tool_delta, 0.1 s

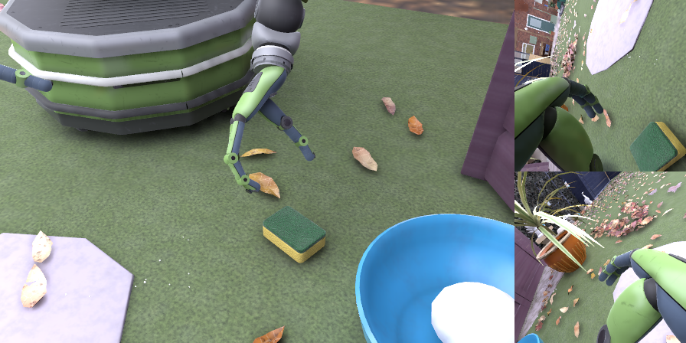R -312 252 449, 84 41 -35, -42 8 -90, 118, tips 15 -28 141, 23 110 144, 6 110 144. L 26 417 545, 39 80 -47, 77 0 64, 105, tips 15 19 143, 23 -101 144, 7 -101 144. Camera 559, -2 61 79, 100 3 0

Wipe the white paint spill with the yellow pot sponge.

R500500500500500500500 L498500483500500500501t500501500i500499500m500500500
